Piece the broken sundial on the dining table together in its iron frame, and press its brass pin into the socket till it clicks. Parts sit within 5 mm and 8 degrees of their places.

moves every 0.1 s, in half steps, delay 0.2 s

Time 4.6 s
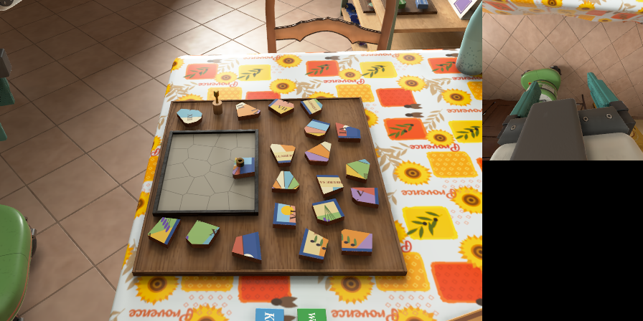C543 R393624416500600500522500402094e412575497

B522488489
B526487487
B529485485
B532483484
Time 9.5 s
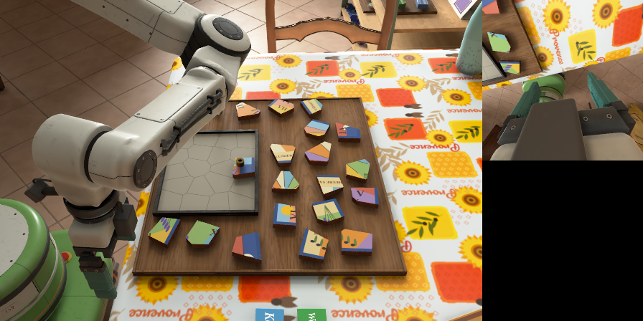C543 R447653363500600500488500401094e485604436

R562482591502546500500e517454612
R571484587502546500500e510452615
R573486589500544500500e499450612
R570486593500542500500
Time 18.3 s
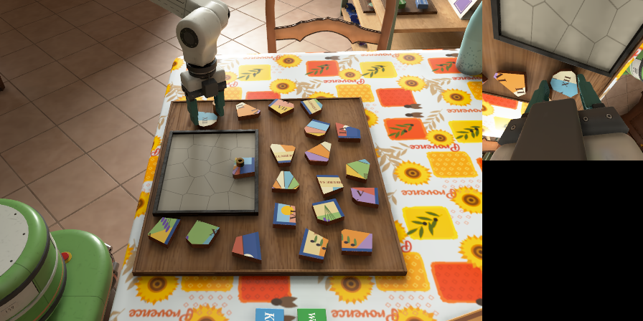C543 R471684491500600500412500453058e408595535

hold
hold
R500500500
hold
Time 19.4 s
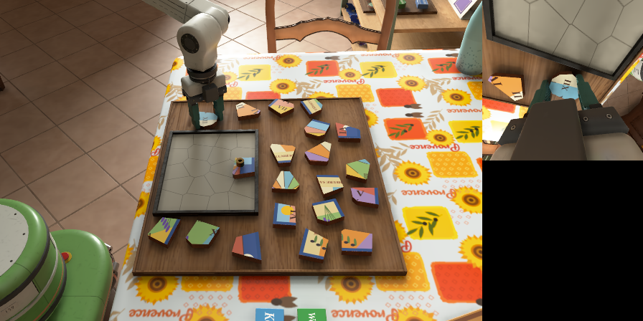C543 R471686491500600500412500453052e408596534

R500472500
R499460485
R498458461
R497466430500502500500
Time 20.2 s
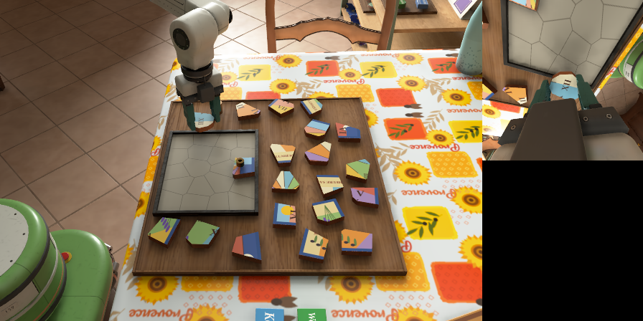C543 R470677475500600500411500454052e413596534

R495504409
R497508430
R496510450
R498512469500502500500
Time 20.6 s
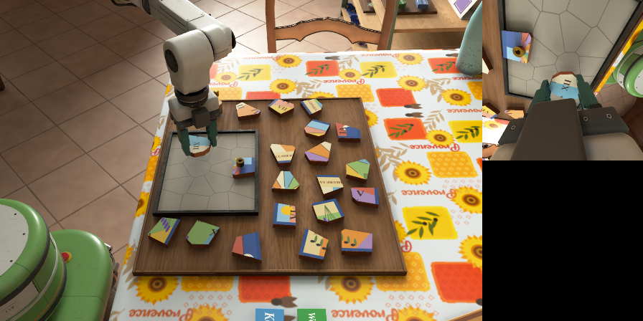C543 R469677454500600500410500456052e427606526

R501514488
R500512498
hold
hold
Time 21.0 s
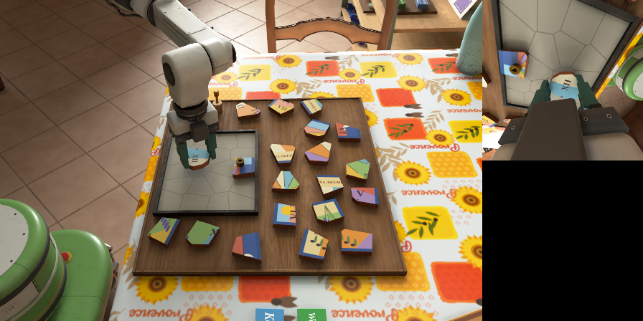C543 R469680449500600500410500456052e431611522

hold
R500502500
R500506500
R500512500
R500516500
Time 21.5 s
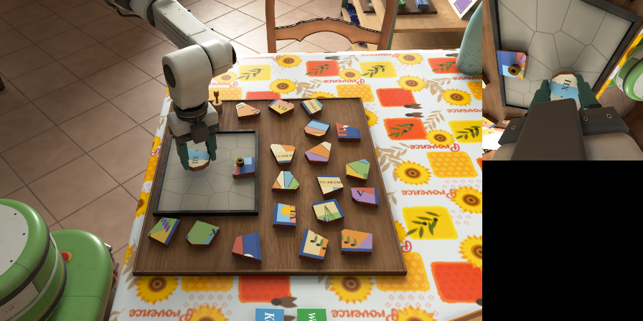C543 R469681449500600500410500456052e431611522

R500518500
R500516500
hold
hold
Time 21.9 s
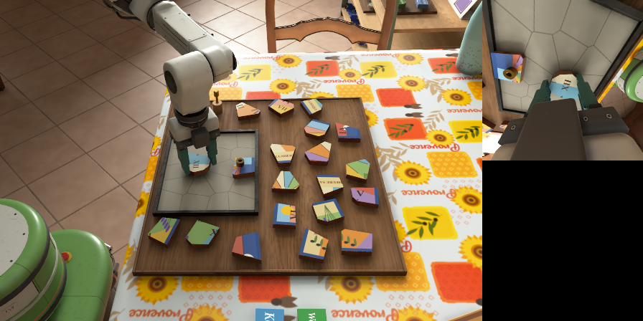C543 R469685449500600500410500456052e430612521

R500502500500500500510
R500502500500500500506
hold
hold
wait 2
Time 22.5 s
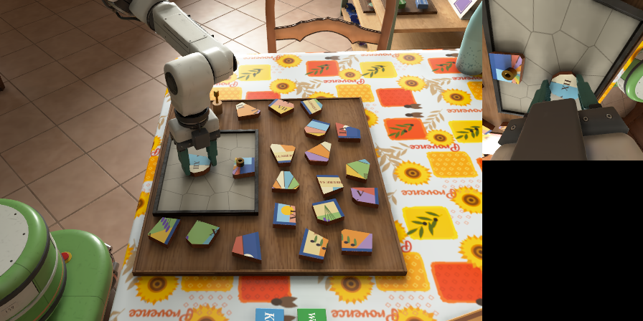C543 R469685449500600500410500457053e430612521

R500498500
R500484500
R504472499
R530470494500502500500
R562474487500506500500
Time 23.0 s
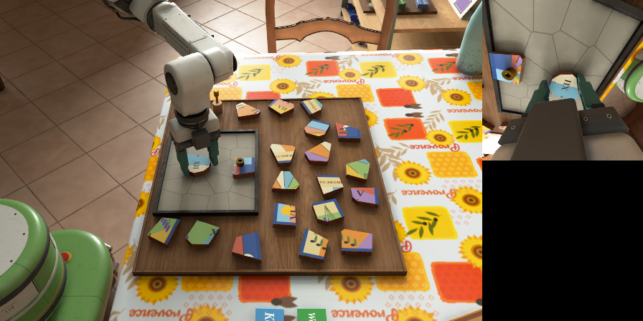C543 R469685449500600500410500457058e430612521

R590484480500510500500
R607492476500512500500
R616496476500512500500
R616498476500512498500
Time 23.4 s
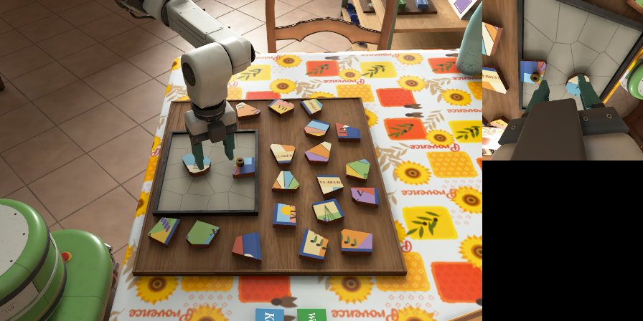C543 R480679446500600500408500460058e440611518

R618500476498514498500
R618500474498514498500
R618500476500512498500
R614500475500512498500
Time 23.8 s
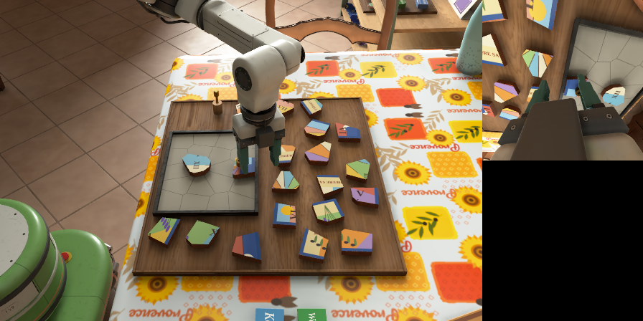C543 R505678440499600500405499469058e457609507

R603502479500510498500
R588504482500510498500e552478446
R566508488500508498500e540482457
R544510493
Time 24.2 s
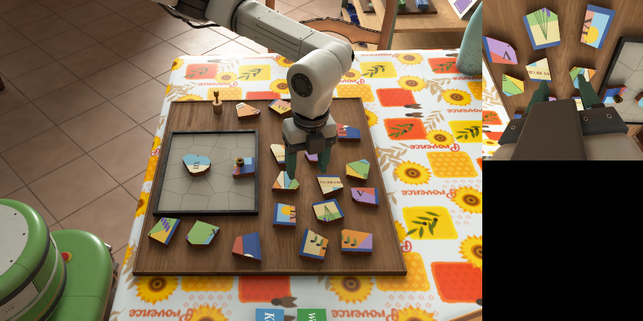C543 R529679435499600500403499477058e472605493

R523512497
R508514500
R500510502
R500504502
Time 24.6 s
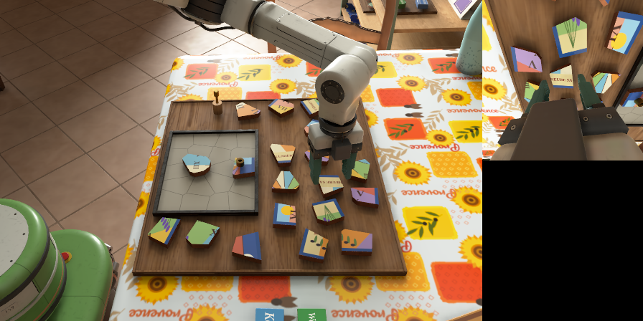C543 R539681433500600500402500481058e478603486

hold
R500500500500502500500
hold
hold
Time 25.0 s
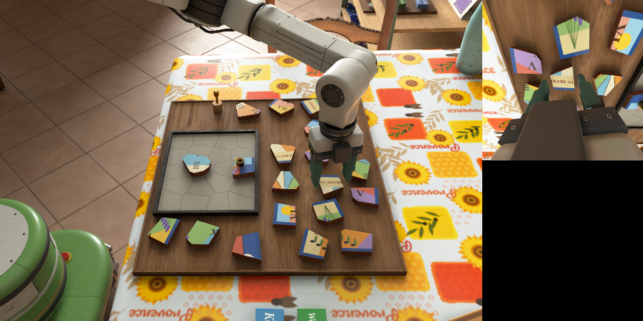C543 R539682433500600500402500481058e478604485

R500508500
R500518502
R498520502
R498516500
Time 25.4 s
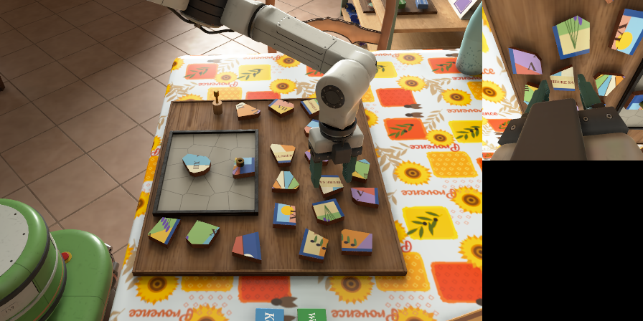C543 R539683433500600500402500482058e478604485

R500510500
hold
hold
hold
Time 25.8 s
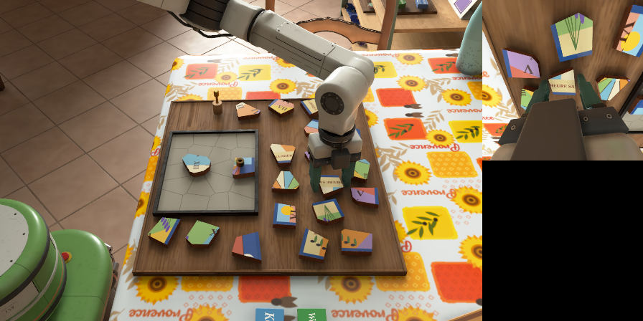C543 R539687433500600500402500482058e478606484

R498498500500502500460
R498498500500502500460
R500500500500500500460
hold
R500500500500500500460
R500498500500500500460
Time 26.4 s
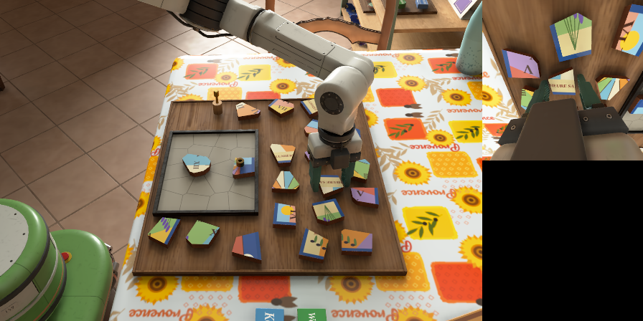C543 R539686433500600500402500483057e478606484

R500498500500500500490
R500498500500500500490
R500490500500500500490
R500472500
R485458501500492500500
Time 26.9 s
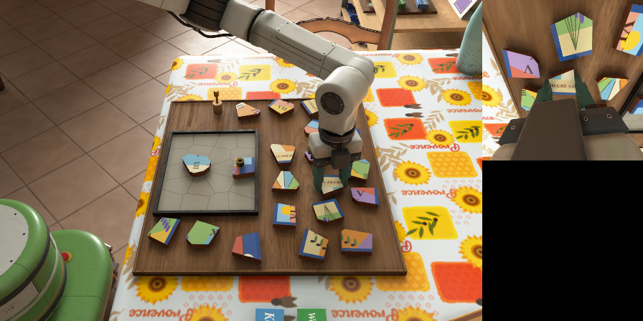C543 R539687433500600500402500482045e478606484

R460456506500478500500
R434466512500464500500e464504556
R413480516500452500500e449518559
R399490515500446502500e435530556
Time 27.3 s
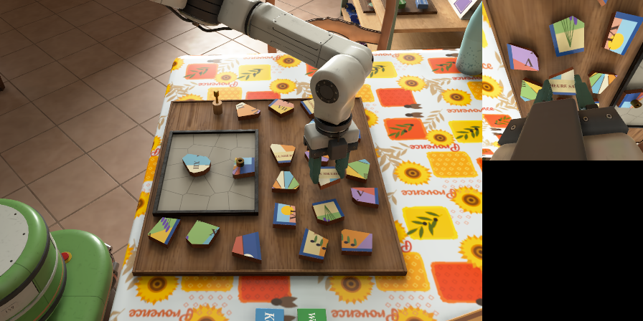C543 R537680433500600500402500478045e476604489

R395498514500442502500e428538548
R396500517500442502500e423540543
R396500517500442502500e419542536
R394500516500442502500e414542531
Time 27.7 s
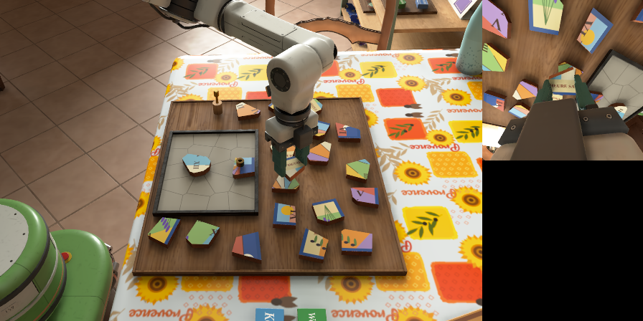C543 R515676437501600500419501441045e463610501

R394502516500442502500e411540526
R396502517502442502500e406538521
R396500517502442502500e403534516
R396500517500442502500
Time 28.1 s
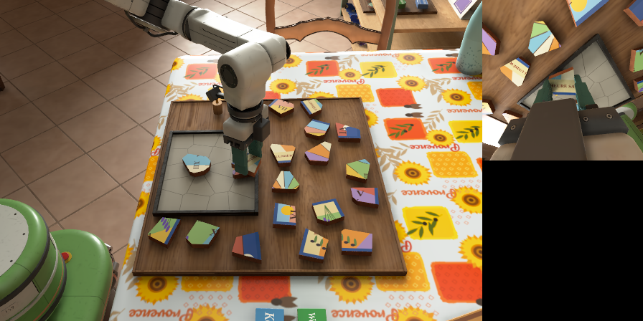C543 R493677441501600499451500413045e445619509

R394502516500444502500
R401502514500448502500
R415504513500452502500
R432508510502462502500
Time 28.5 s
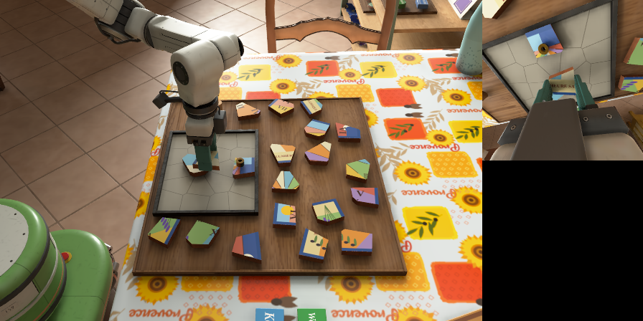C543 R474677444501600499486500401045e423625512

R451512508502474502500
R470514506500484502500
R487514503
R496512499500498500500
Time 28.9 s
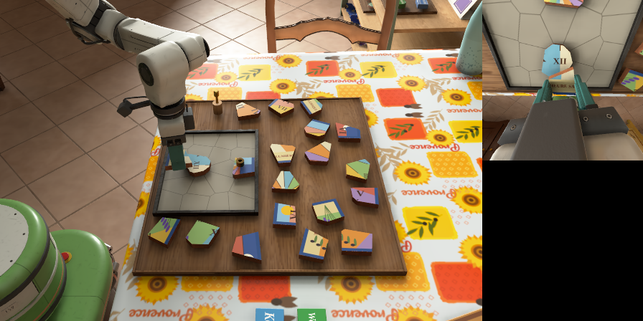C543 R457678447500600500519500402045e407625514

hold
hold
hold
R500502500
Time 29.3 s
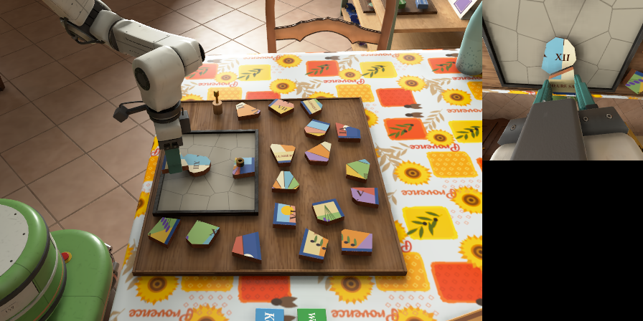C543 R455681447500600500523500403045e405625514

R498506500500502500500
R498512500
R500516500
R500518500
R500514500
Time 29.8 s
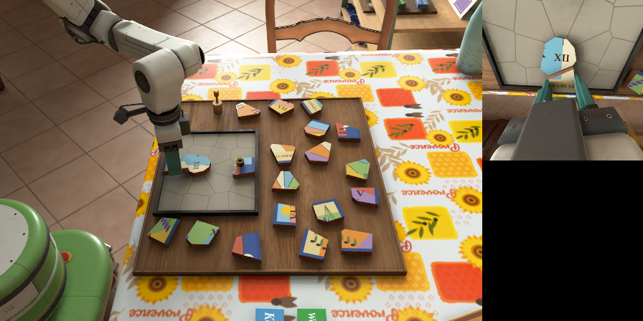C543 R455682447500600500522500402045e405625514

R500508500
hold
hold
R498500500500500500518
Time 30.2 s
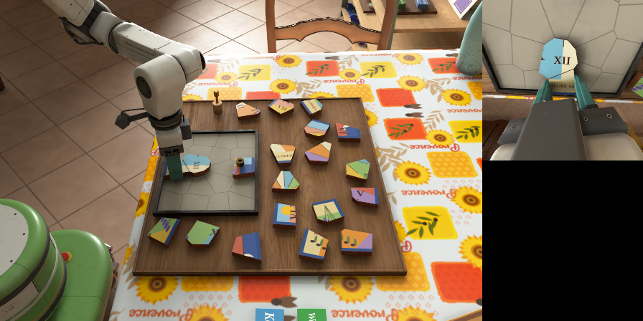C543 R455685447500600500522500402045e405625514

hold
R500500500
hold
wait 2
R500498500
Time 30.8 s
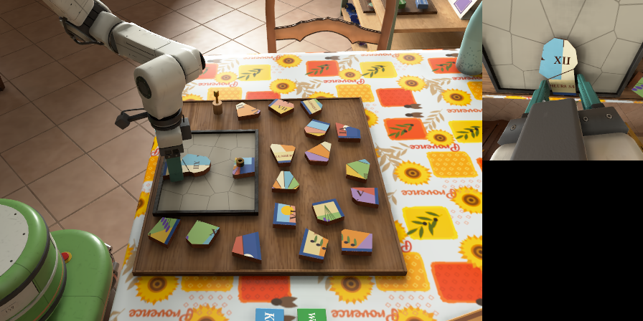C543 R455685447500600500522500402057e405625514

R500484500
R505472497
R528470483500502500500
R558474467500506500500
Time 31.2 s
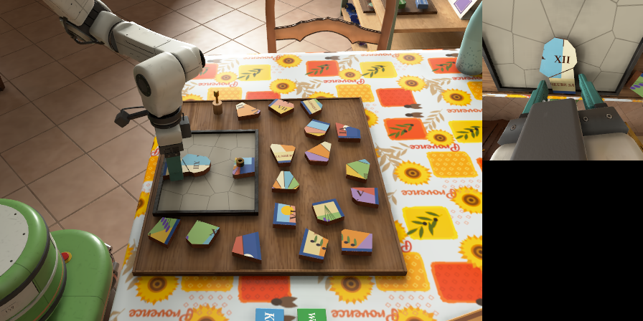C543 R455683447500600500522500402063e405625514

R584484452500508500500
R600492444500510500500e590544425
R607496439500512500500
R608498437500512498500
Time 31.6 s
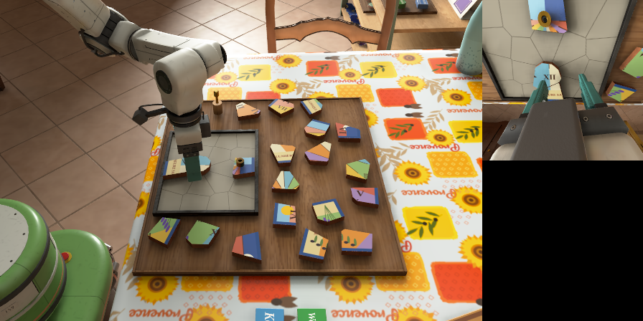C543 R466679441500600500519500402063e416630507

R607500439500510498500
R609500439500510498500e603490438
R609500439500510498500e607474447
R611500438501510496500e607464447
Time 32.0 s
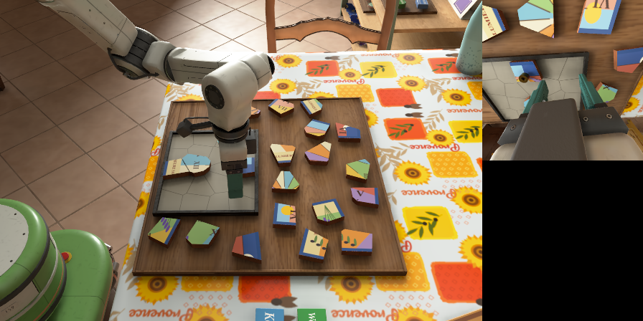C543 R489678428499600500511500401063e436636490

R611500438499510496500e602456444
R611498438498512498500
R611498440498512498500
R609498439498510498500
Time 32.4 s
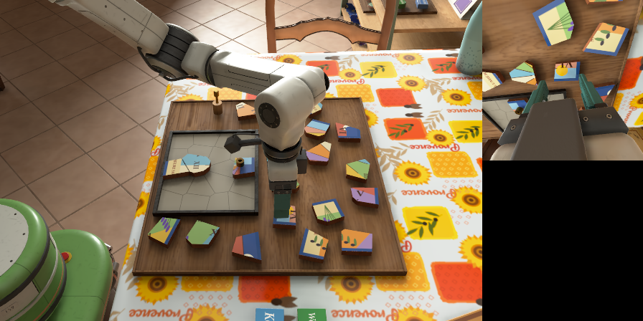C543 R514679413499600500502500400063e459629478

R599500448499510496500
R585502455499508496500
R564506467501506496500
R546508477500504498500
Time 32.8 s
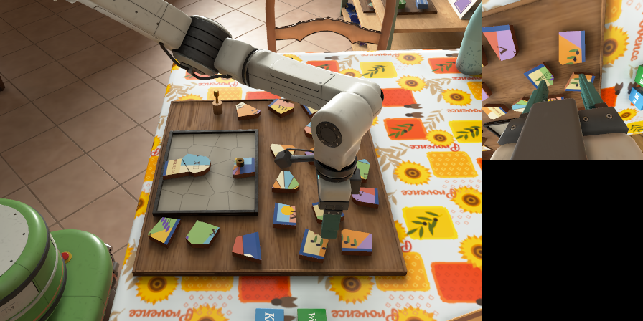C543 R535679401499600500494500400063e476617462

R525512489
R511512498
hold
hold
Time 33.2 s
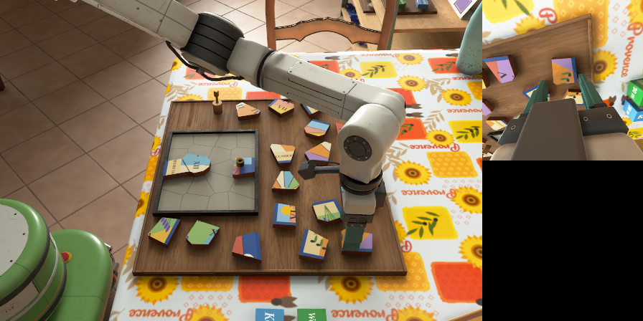C543 R543681396499600500492500400063e482611451

R500500500
hold
hold
R501502496
R500504492
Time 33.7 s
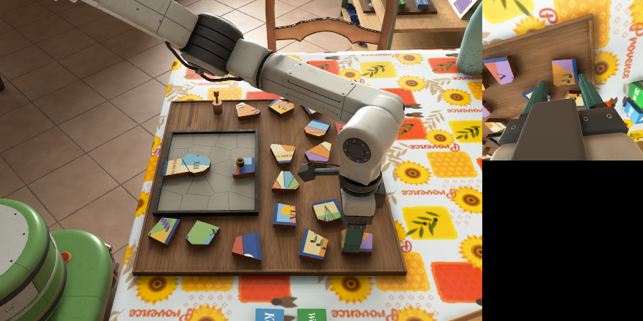C543 R543682396500600500492500400063e482611451

R500510492
R499514496
R498516500
R500514500
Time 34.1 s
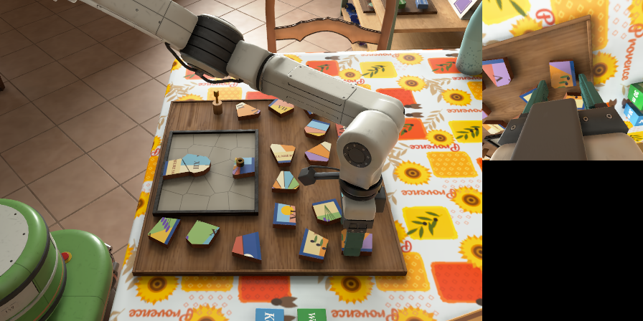C543 R543683395500600500492500400063e482611450

R500510500
hold
hold
R500498500
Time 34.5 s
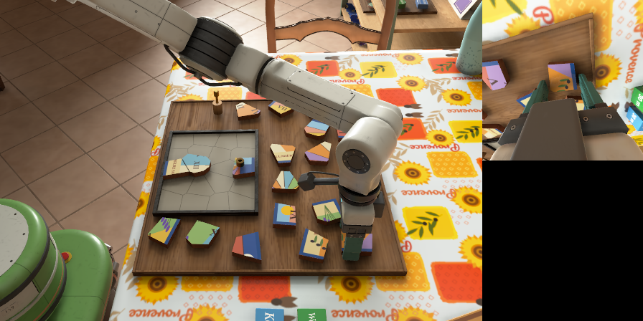C543 R543687395500600500492500400063e481611448

R500498500500498500460
R500498500500498500460
R500498500500500498460
R500500500500500498460
R500500500500500500460
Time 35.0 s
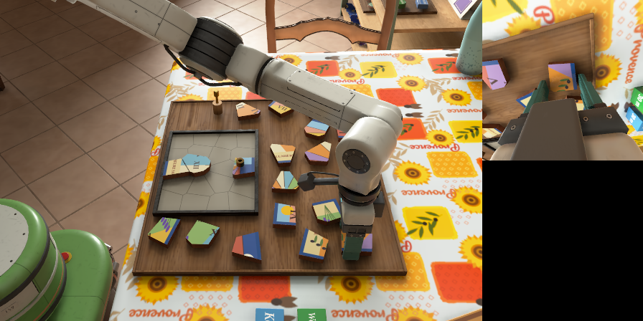C543 R543686395500600500493500400057e481611448

R500500500500500500490
R500496500500500500490
R500480502500500500490
R495462503e506492520
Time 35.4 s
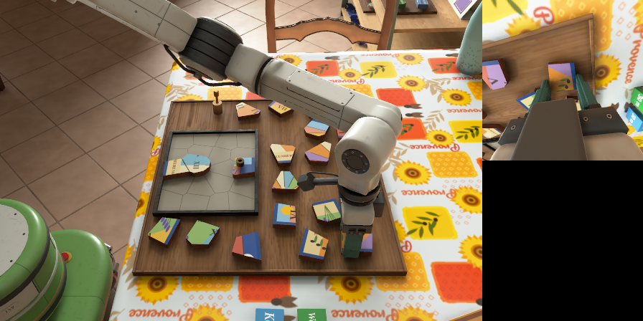C543 R543686395500600500493500400050e481612449

R471456510
R441460518
R414474531500498502500
R396486537
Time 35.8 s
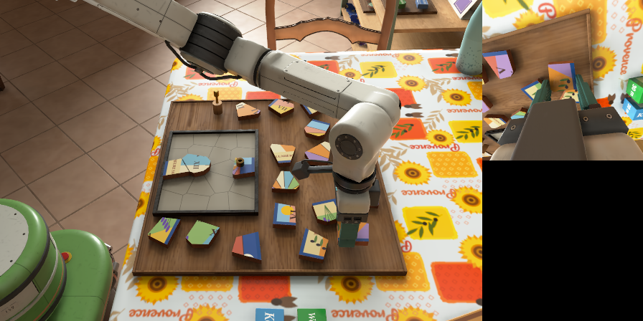C543 R539679397501600500493500400050e481612454

R387496539500498502500e430556569
R387500539e427550562
R387500539502498502500e421548555
R385500539e416546548
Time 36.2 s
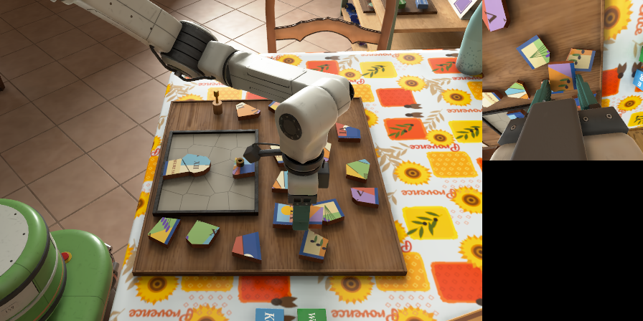C543 R517676404501600499494499400050e469623469

R386500537502498500500e428526558
R388500537500498500500e457492579
R387500539500498502500e473470588
R389502542e461480576
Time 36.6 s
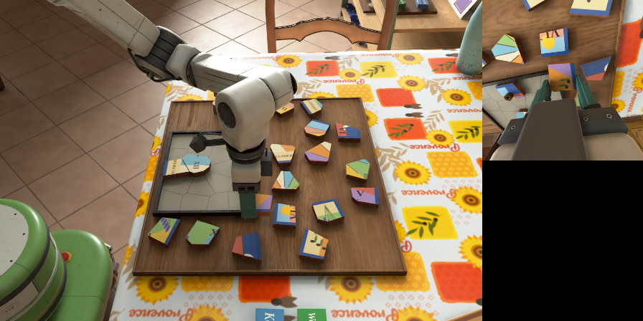C543 R493676413501600500495500400050e452632481

R398504536501498504500e451494555
R416508529502498502500
R438510522
R458512516
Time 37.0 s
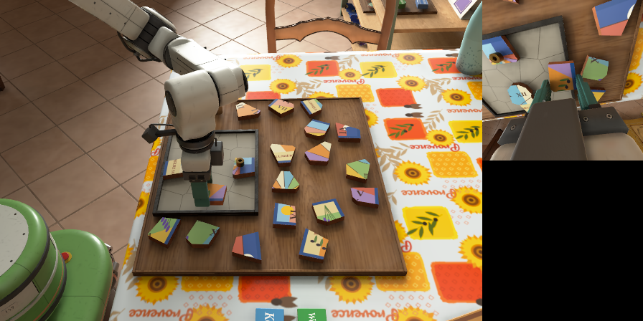C543 R471677421500600500497500400050e444628497

R478514508
R493514503
R500510502
hold
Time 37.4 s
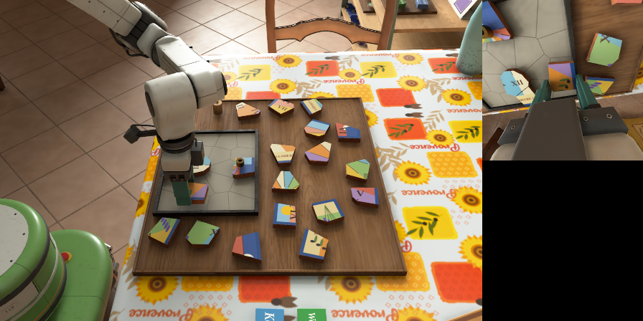C543 R464680423500600500497500400050e438628502

hold
hold
R500502498500498500500
R500504498
R500510500
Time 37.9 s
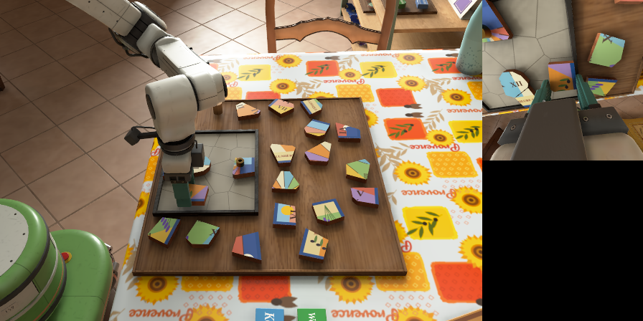C543 R464681424500600500497500400050e437628502

R500516500
R500518500
R500514500
R500508500
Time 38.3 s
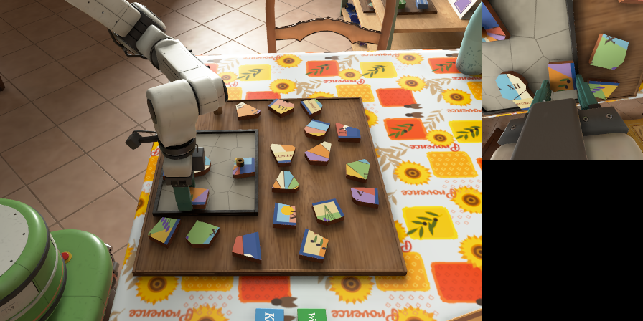C543 R464683424500600500498500400050e437628502

hold
R500502500
hold
R500502500500500500517
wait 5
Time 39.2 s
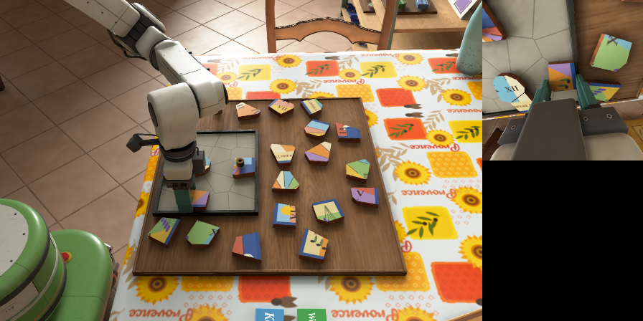C543 R464685423500600500498500400050e437628502

hold
hold
R500498500
R500486500
R501472496500502500500
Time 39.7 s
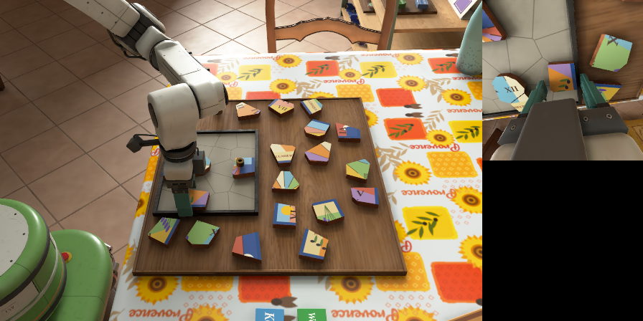C543 R464685423500600500498500400067e437628502

R509468479500510500500
R515474458500522500500
R524484438500532500500
R528492426500536500500
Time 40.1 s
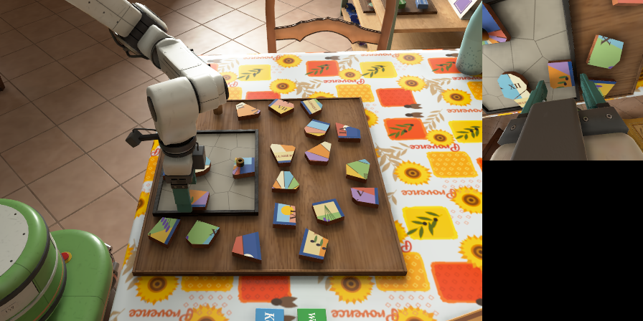C543 R465680422500600500495500400067e439628501

R525500430500534500500
R521504441500530500500
R515508456498522500500
R511510470498516498500
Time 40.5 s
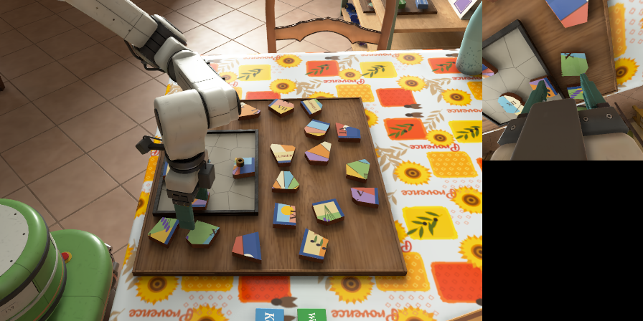C543 R470678408500600500471500404067e451630488

R505514485
R503514495
R500508500500500500500
R500502500
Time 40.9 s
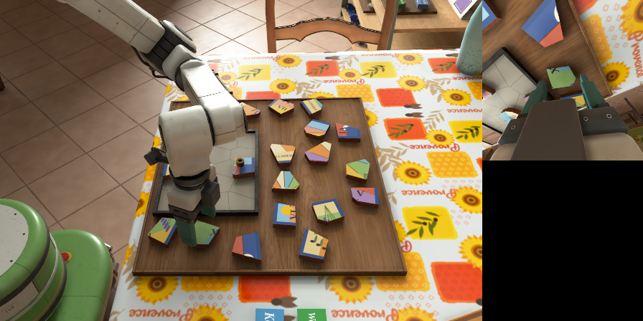C543 R472681401500600500459500409067e455629482

R500500500
hold
R500502500
R500510500
R500518502500502500500
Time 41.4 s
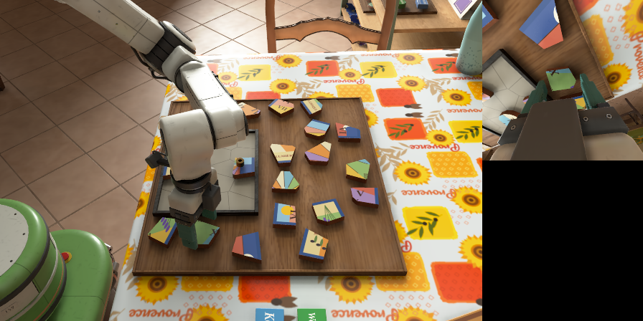C543 R472682401500600500459500409067e455630482

R500520502
R500516500
hold
R498502500
